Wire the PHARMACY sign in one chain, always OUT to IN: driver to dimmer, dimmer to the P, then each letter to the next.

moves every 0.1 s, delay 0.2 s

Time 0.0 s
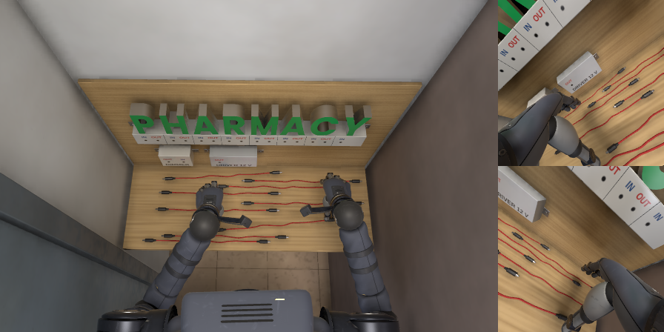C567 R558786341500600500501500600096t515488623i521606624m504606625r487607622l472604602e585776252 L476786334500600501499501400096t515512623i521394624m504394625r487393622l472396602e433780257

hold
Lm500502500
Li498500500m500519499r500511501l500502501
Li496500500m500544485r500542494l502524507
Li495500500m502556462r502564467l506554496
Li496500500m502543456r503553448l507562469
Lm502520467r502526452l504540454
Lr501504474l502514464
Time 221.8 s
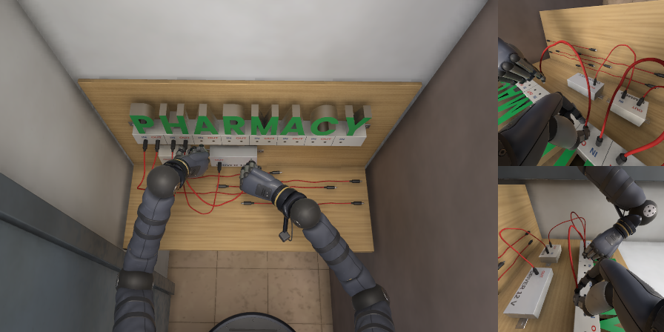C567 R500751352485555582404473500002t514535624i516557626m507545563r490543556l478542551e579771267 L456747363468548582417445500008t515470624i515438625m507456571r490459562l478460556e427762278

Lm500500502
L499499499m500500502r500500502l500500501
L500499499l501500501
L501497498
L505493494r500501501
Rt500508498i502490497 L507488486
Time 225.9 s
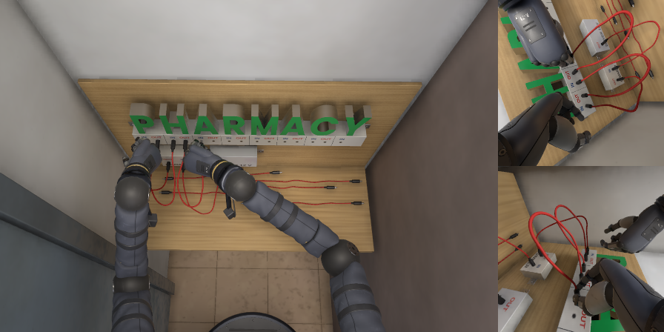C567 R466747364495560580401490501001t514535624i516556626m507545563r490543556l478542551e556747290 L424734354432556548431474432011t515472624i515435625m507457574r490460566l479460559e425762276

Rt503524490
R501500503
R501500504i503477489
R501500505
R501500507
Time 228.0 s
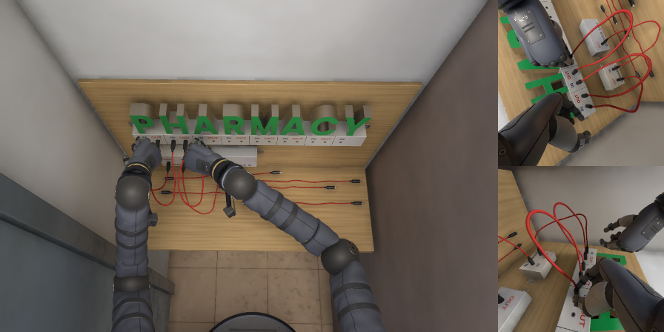C567 R466747364495560580401490501005t514532624i518560626m507545563r490543556l478542551e557747290 L424734354432556548431474432011t515472624i515435625m507457574r490460566l479460559e425762276

R500501496501500500500i498502499m500499506r500498506
Rr500499504l501498506
Rt500500501i499500500m500500503r500500503
Rm499500502r500500502l500500503
Rt500502500i500497500m499499506r500499505l500500503
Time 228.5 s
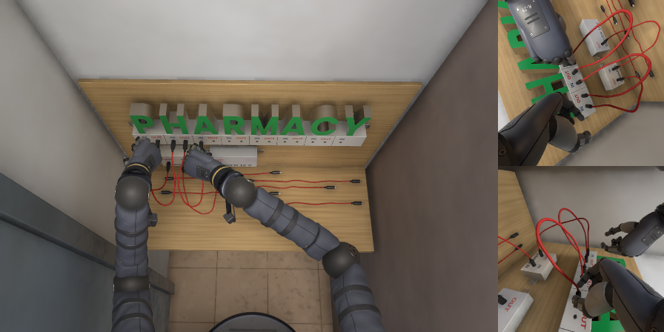C567 R466747362495558582401490501007t515532624i516563625m507544568r490541561l478540556e557749289 L424734354432556548431474432011t515472624i515435625m507457574r490460566l479460559e425762276

R499499499t500505500i500496500
Rt500505500i500496500m500500504
R499499499t500504500i500496500
Rt500501500i500495500
Rt500499500i500495500
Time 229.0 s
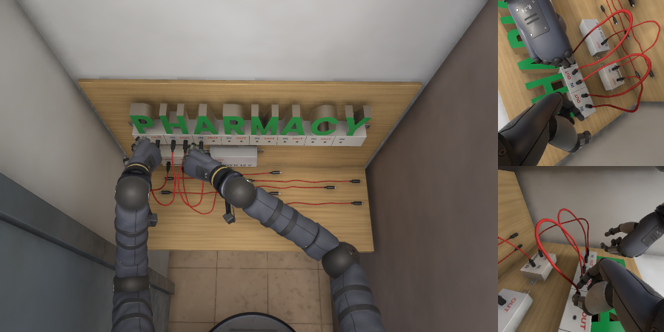C567 R466747361495558582401490501001t515535625i516559625m506543574r490540566l478539559e557749289 L424734354432556548431474432011t515472624i515435625m507457574r490460566l479460559e425762276

Ri501495500
R501500501i501495500
R501500503t500505499i501496499
R502500505t501512496i502491496m500500497r500501498l501500498
R502500506t501517494i502487493r500500497
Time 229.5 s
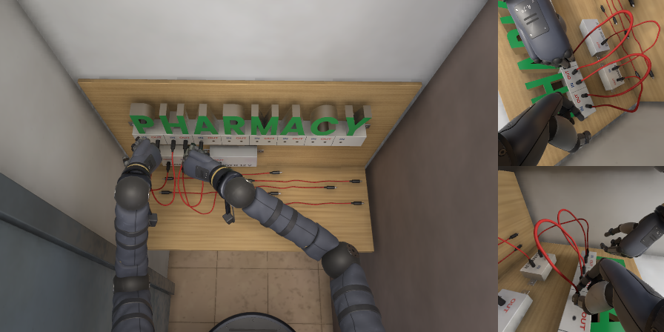C567 R466747362495558582401490501000t515534625i517554626m506544574r490540566l478539559e557749289 L424734354432556548431474432011t515472624i515435625m507457574r490460566l479460559e425762276

R502500507t501518494i502486493m500500497l501500497
R502501508i502485493m500500497r500500497
Ri503485494m500500497r500500497l500500498
Rm500500497l500500498
Rm500500497r500500497l500500498
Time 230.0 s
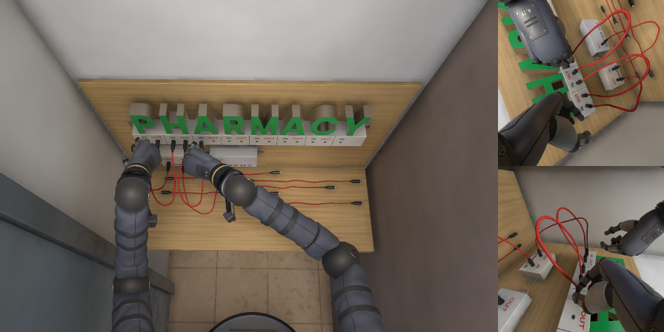C567 R466746362495558582401490501000t517537624i516553625m506544570r490540562l479539556e557748290 L424733353432556548431474432011t515472624i515435625m507457574r490460566l479460559e425762276

hold
Rm500500497r500501497l500501498
hold
R502502508m500500497r500501498l500501498
R503502509
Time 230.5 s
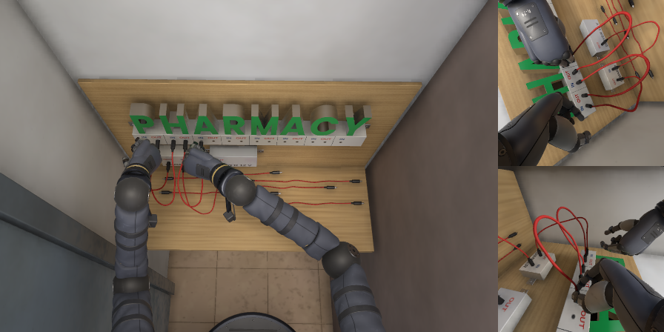C567 R466746362495558582401490501000t518537624i518554625m506544566r490541558l479540553e557748290 L424733353432556548431474432011t515472624i515435625m507457574r490460566l479460559e425762276

R503502510
R503502510500500500500m500501499r499501499l500501499
R503502510
hold
R503502511r500502499
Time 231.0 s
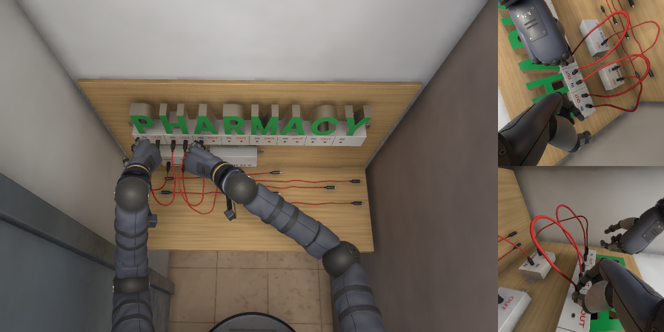C567 R466746363494558581401489500000t518537624i519554625m506545563r490542557l478542552e557747290 L424733353432556548431474432011t515472624i515435625m507457574r490460566l479460559e425762276

hold
Rt498511497i499489496r500501500
Rt498506498i499494498m500500502r500499502l501499501
R502502510m500499503r500499503l501499502
R502501508t498507498m500499504r500499503l501499503
R502501505i500493498
R501500502
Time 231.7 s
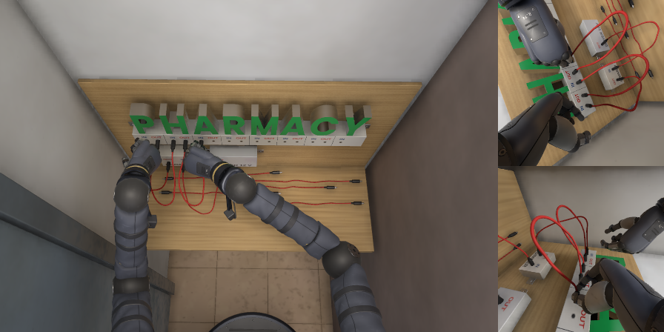C567 R466746363494558581401490500000t517536624i517554625m506544566r490542559l479541553e557747290 L424733353432556548431474432011t515472624i515435625m507457574r490460566l479460559e425762276

R500500500r500500501
R500499499
R500499499t500510497i502492497
Rt500511497i502490497m500500499r500500499l500500499
Rt500512496i502489496m500501498r500500498l500500498
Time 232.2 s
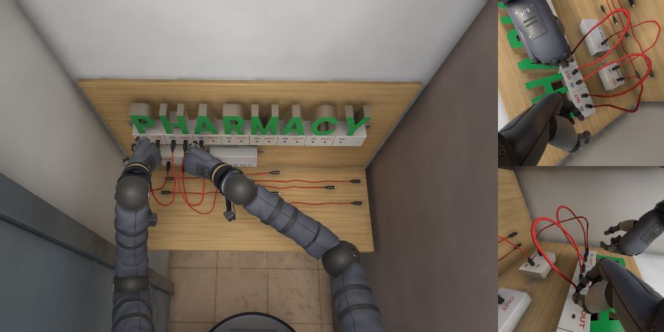C567 R466746363495558582401490501000t516536624i517554626m506544567r490542560l479541554e557748290 L424734354432556548431474432011t515472624i515435625m507457574r490460566l479460559e425762276

Rt500513496i501488495m500500497r500501497
Rm500500497l500501498
Rm500500498r500501498
Rm500501498l500501499e492509494
Re483517488
Re478520485
R499499499t501512496i502489496l500500499e477518484
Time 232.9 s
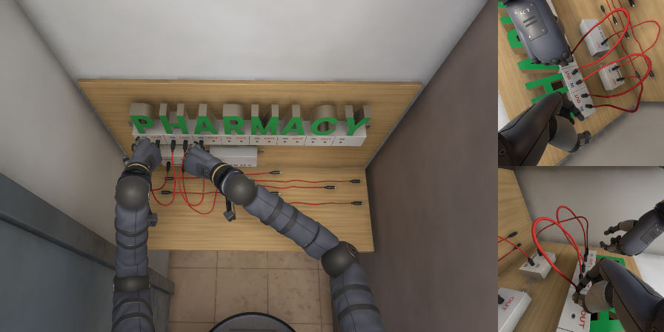C567 R466746363494558581401489501000t515537625i516554625m506545563r490543557l478542552e554752287 L424734354432556548431474432011t515472624i515435625m507457574r490460566l479460559e425762276

R500499499t501513496i502488496e479514485
Re487508491
hold
Rt501510497i502490497r499500499
Rt500507498i501494498m500500501r499500500l501500501
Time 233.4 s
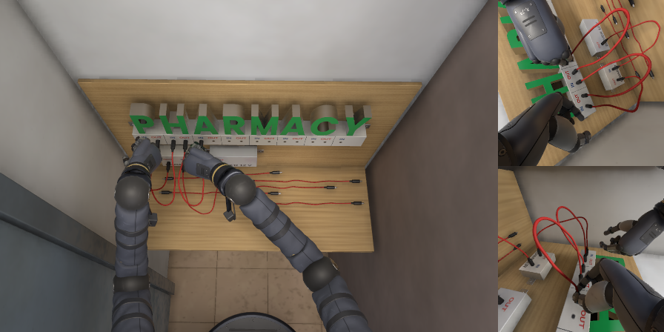C567 R466746363495558582401490501000t515537625i516554626m506545563r490543556l478542551e545758281 L424734354432556547431474432011t515472624i515435625m507457574r490460566l479460559e425762276

Rm500499502r500500501
Rt500506498m500499503
R500498500501500500500t500501499i500500499m500499504r500498503l500500503e504498502
R500497499t500493500i499509500m500500504r500499503l500499503e507496504
R500497499t500489500i499514500m500499508r500498507l500499505e507495505
R500497498t499489500i499514500l500499503e508495505
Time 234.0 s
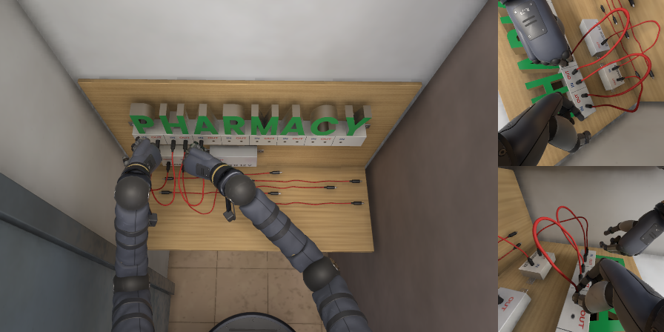C567 R466746363495557582401490501000t516535625i516555625m506544567r490541559l478541553e547757282 L424734354432556548431474432011t515472624i515435625m507457574r490460566l479460559e425762276

R501492494t499493500m500500505r500499505e511493507
R503486485l500500502e515492508
R506487472500502500500r500500502e523493508
R512493465500505500500e527496506
R525505475499511500500e524507496
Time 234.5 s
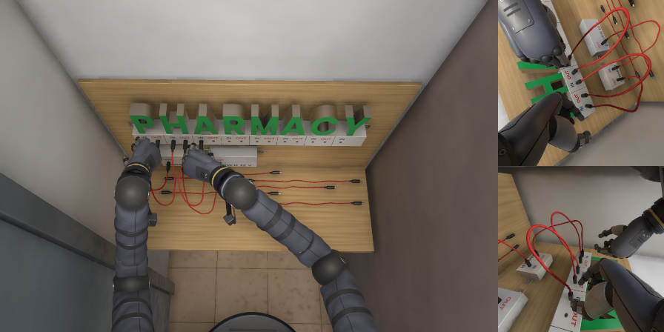C567 R467741356495557582401490502017t515524625i515569625m506544574r490540566l478540558e554753286 L424734354432556547431474432011t515472624i515435625m507457574r490460566l479460559e425762276

R536514489499516500500l501499502
R541520497499518500500
R541521500499518499500l501499501
R541521501500518499500
R542521501500518499500
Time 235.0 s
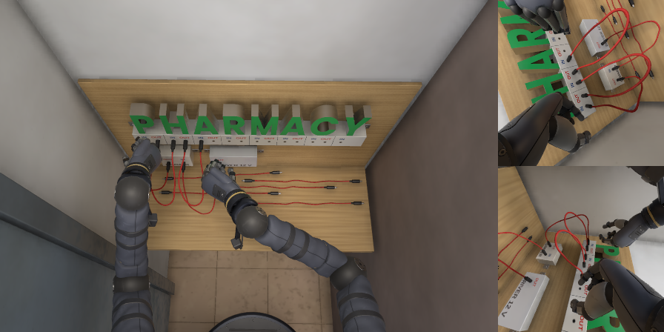C567 R486748349518558580405490528017t514524625i515569625m506544574r490540566l479539560e565760281 L424734354432556548431474432011t515472624i515435625m507457574r490460566l479460559e425762276

R541520500499519500500
R541520501499519500500
R541521501500518499500
R541521501500518499500
R541520501499519499500
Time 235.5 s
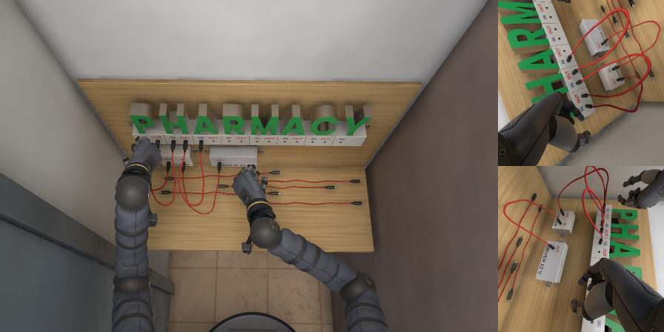C567 R509759349544558569420490559017t514524625i515569625m506544574r490540566l479539559e572768272 L424734354432556548431474432011t515472624i515435625m507457574r490460566l479460559e425762276

R541520502499518499500
R541521502500518499500
R542521502500519499500
R542521501500518499500e504509487
R542520501499518499500e504507488
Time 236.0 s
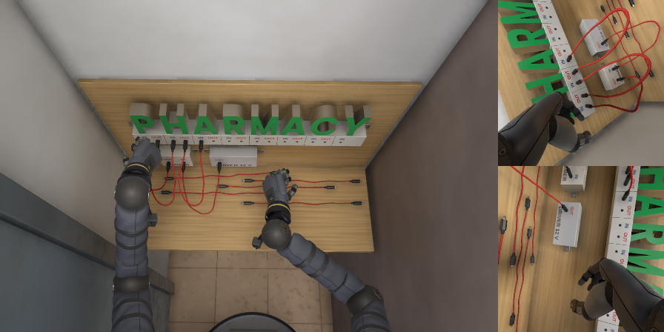C567 R533771349565558549445492583017t514524625i515569625m506544574r490540566l479539559e577773264 L424734354432556548431474432011t515472624i515435625m507457574r490460566l479460559e425762276

R542520502499518500500e505504492
R542520503500518500500
R542521502500518499500
R541520502499518499500
R538518502499516499500
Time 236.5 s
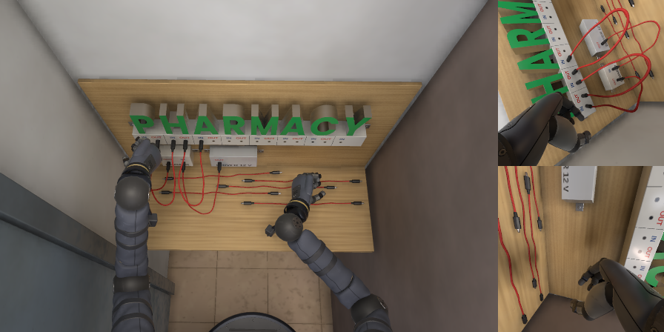C567 R557782349578558524475493597017t514524625i515569625m506544574r490540566l479539559e579776260 L424734354432556548431474432011t515472624i515435625m507457574r490460566l479460559e425762276

R533516502500514500500
R526513501500511500500
R518508500500508499500
R508504500
hold
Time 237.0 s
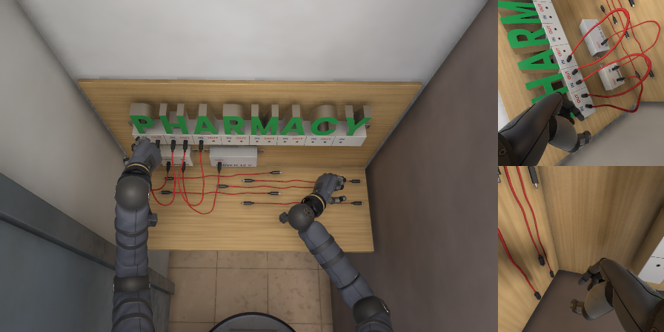C567 R573790349582557504499494600017t514524625i515569625m506544574r490540566l479539559e580776259 L424734354432556548431474432011t515472624i515435625m507457574r490460566l479460559e425762276

hold
R500499500
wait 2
R500503500 L500502500e503504500
R500509500e502508501 L500509500e503510500
R500517500e502515501 L500517500e501517500
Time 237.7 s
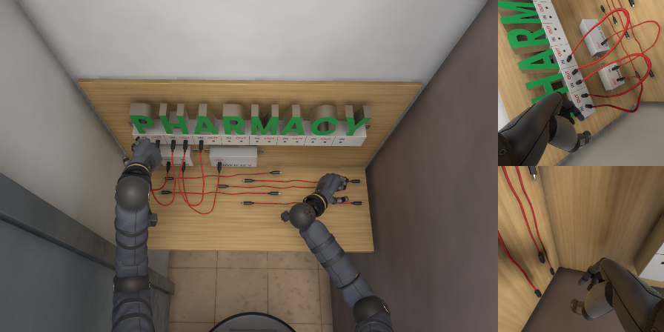C567 R574790349582557504500494600017t514524625i515569625m506544574r490540566l479539559e580776259 L424734354432556548431474432011t515472624i515435625m507457574r490460566l479460559e425763276

R500523500e501520500 L500523500e500522498
R500526500e499522499 L500526500e500524496
R500523500e499521499 L500523500e500522498
R500519499e500520500 L500519500e500520500
R500519499e500520500 L500519500i500501500e500520500
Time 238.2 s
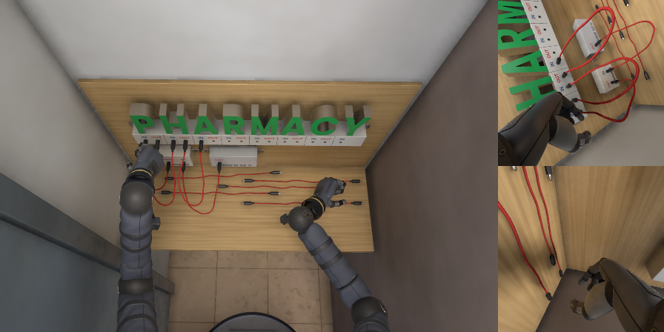C567 R574801349582557504500494600017t514524625i515569625m506544574r490540566l479539559e580786259 L424745354432556547431474432011t515472624i515435625m507457574r490460566l479460559e425774275

R500520500e500520500 L500521500e500521499
R499520501e500520501 L500522500e500521499
R499519501e500520501 L500521500e500520500
R500515500e501520501 L500517500e500518503
R500508500e501514502 L501509501m499500501e500511504
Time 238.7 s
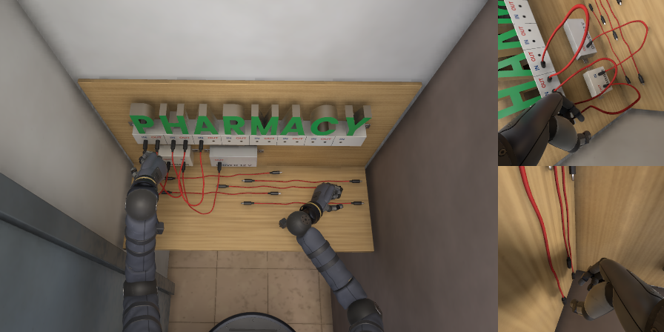C567 R573812349582557504499494600017t514524625i515569625m506544574r490540566l479539559e580797259 L424755354432556548431475432010t515472624i515436625m507457574r490460566l479460559e425785275

L501503501
Li500499501
R500500500 Li500498501
hold
Li500499500
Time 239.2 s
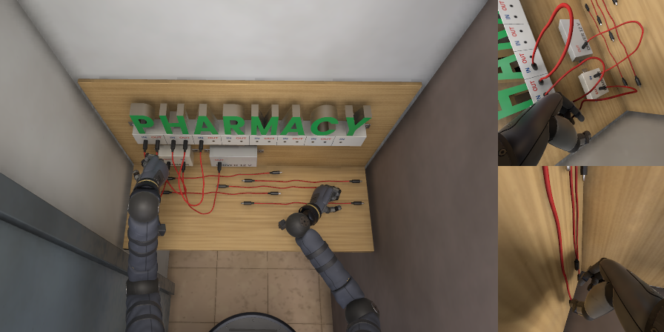C567 R573815349582557504500494600017t514524625i515569625m506544574r490540566l479539559e581800259 L424758354432556548431475432011t515472624i515435626m506457574r490460566l479460559e425787276

hold
Li500500499
hold
Lm500499500
Re492505495
Re481510490
Re474513487 Li499499500
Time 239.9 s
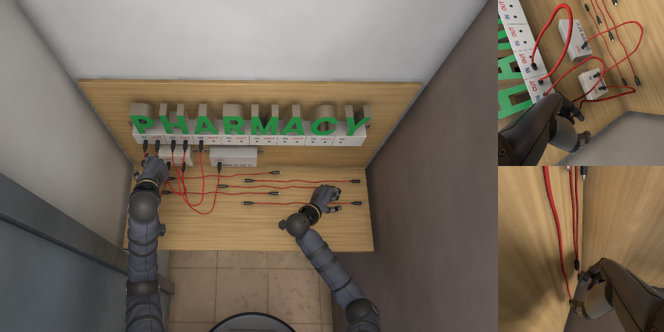C567 R574815349582557504500494600017t514524625i515569625m506544574r490540566l479539559e579801259 L424759354432556548431475432011t515472624i515436625m506456574r490460566l479460559e425788276

R500500500500500500500e471512486
Re469510487
Re473508489 Li499499501
hold
Lm500501501
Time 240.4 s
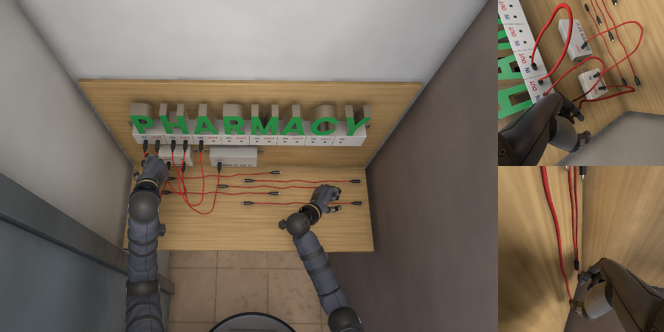C567 R573815349582558504500494600017t514524625i515569625m506544574r490540566l479539559e564807252 L424759354432556548431474432011t515472624i515435625m506456574r490460566l479460559e425788276

hold
hold
R500500500
R504499500 L499497499501500501500i500500499
R514496499501500500500e515498500 L500488496502499501500m500499499
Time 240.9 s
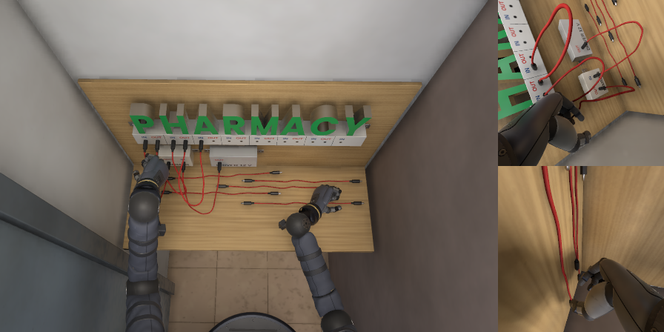C567 R574815349582557504500494600017t514524625i515569625m506544574r490540566l479539559e564807252 L424759354432556548431474432011t515472624i515435626m506457575r490460566l479460559e425788276

R523494499e529496501 L500476492505497500500
R528495499e537494502 L502463488508495500500
R527499499e530495500 L508460486509494500500
R522504499499500500500e515498497 L523467487512492500500
R515507500e503501495 L538478489514490500500
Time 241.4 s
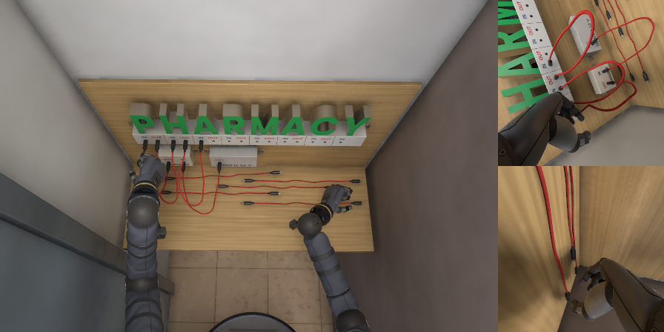C567 R585813349582557505500493600017t514524625i515569625m506544574r490540566l479539559e577805252 L425744349429550549436482426011t515472624i515435625m506456574r490460566l479460559e426783281

R507505500499500500500e498502497 L548488491514490500500e522501506
R502501500 L552494492513490500500e516499505
L552497492513491500500e520499505
L550501490512492499500e527501503
L549508485508494499500e534508498
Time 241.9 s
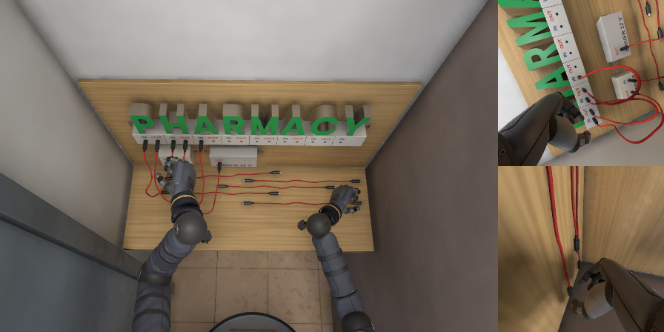C567 R589815349582557504500494600017t514524625i515569625m506544574r490540566l479539559e578805251 L450737344420538547450503413011t515472624i515435625m506456574r490460566l479460559e437782284

R500500500 L545516481503497499500e534512492
L539524477499499498500
L531531476496501497500
L524538478494502496500
L517543483494501496500
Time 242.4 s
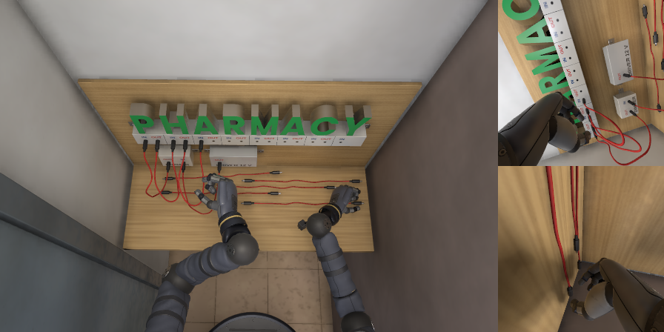C567 R589815349582557504500494600017t514524625i515569625m506544574r490540566l479539559e578805251 L473747334419539545455509411011t515472624i515435625m506456574r490460566l479460559e452788280

L511547489494500496500
L505550494495500497500
L499551498496499497500
L496552501496499496500e482518473
L495552502496499496500e478513477
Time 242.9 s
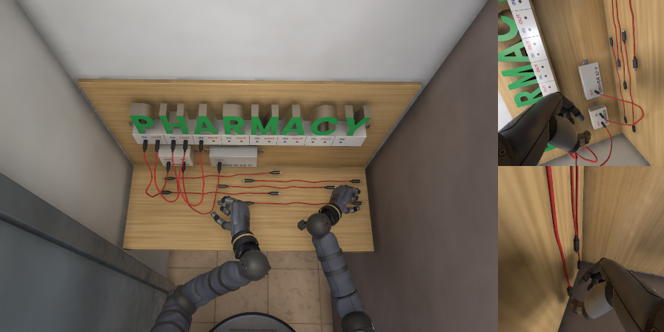C567 R589815349582557504500494600017t514524625i515569625m506544574r490540566l479539559e578806251 L478773328423548541455503411011t515472624i515435625m506456574r490460566l479460559e450801265

L496550502497499496500e479510480
L496547502497499497500e484509481
L496541502497499497500e489508482
L497532501498499497500e492505486
L498521500
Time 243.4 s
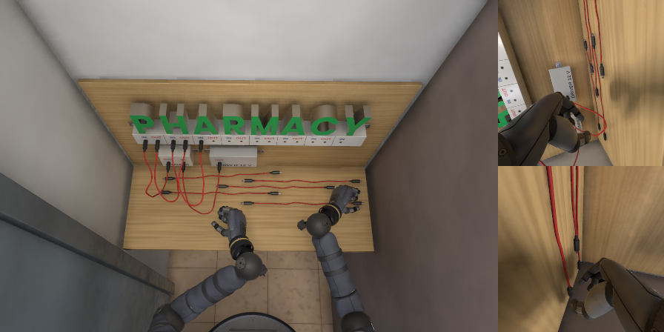C567 R589815349582557504500494600017t514524625i515569625m506544574r490540566l479539559e578806251 L476800329425555536457500410011t515472624i515435625m506456574r490460566l479460559e441807253

L499510500
hold
hold
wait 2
L500499500
L500498501
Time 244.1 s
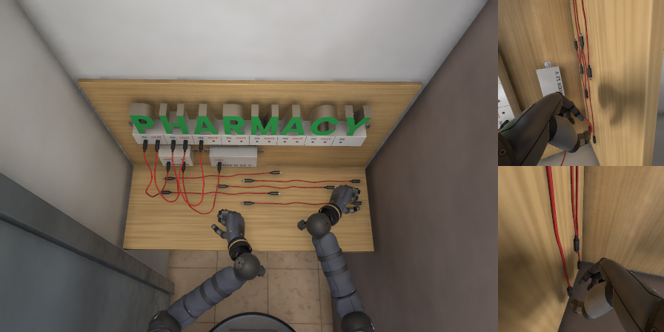C567 R589815349582557504500494600017t514524625i515569625m506544574r490540566l479539559e578805251 L475806329426557535457500410011t515472624i515435625m506456574r490460566l479460559e439808251

hold
hold
hold
R500506500t501506500i500495500
R500512500
R500512500i500495500
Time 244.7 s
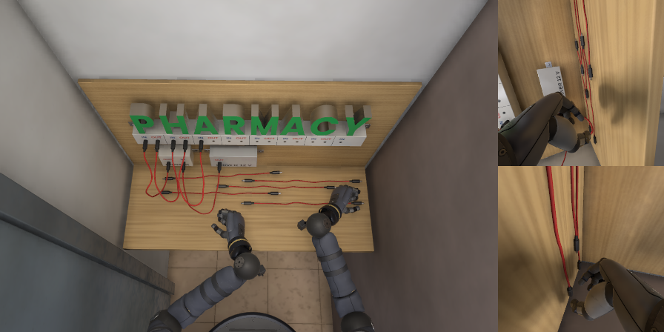C567 R589815349582557504500494600017t514524625i515569625m506544574r490540566l479539559e578806251 L475805329426557535457500410011t515472624i515435625m506456574r490460566l479460559e440807251

R500509500t500505500i500495500
R499505500t500504500i500495500
Rt501505500i500495500
Rt502506500i500494500 L500500500
Rt503507500i501494500
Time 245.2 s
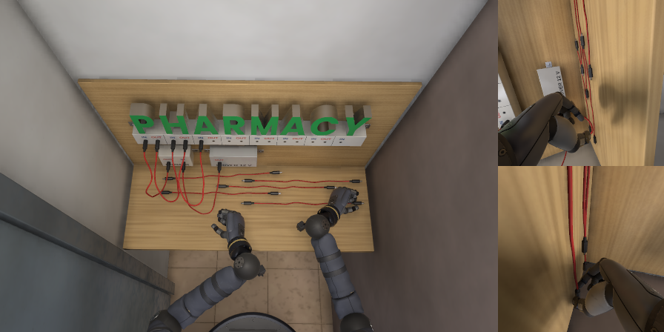C567 R589819349582557504500494600007t513531625i515561626m506544574r490540566l479539559e577806250 L475805329426557535457500410011t515472624i515435625m506456574r490460566l479460559e440807251

Rt502507500i501493500
Rt502503499i501495499
Rt503507497i502491497m500500499r500500499
Rt503512496i502487495m500500497r500500497l500500497
Rt503515495i503484494
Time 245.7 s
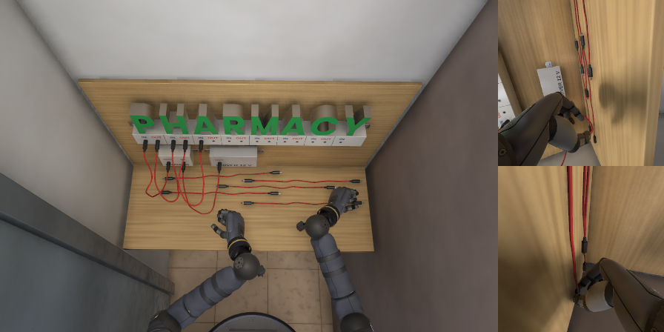C567 R588819349582557504499494600002t513535625i516559627m506544574r490540566l479539559e577806250 L475805329426557535457500410011t515472624i515435625m506456574r490460566l479460559e439807251

Rm500500497r500500497l501500497
R501501499t503516495i503482493m500500497r500500497l501501498 L502500501t500504500i500496500
R501495501499500502500t503519493i504479491m500500497r500500497l501501498 L508503505500498500500
R501489503499500504500m500500497r500500497l500500498 L515505511501497500500t500503500
R501488507499500509500t502514495i502485494m500500497r500500497l500500498 L524508518501496499500
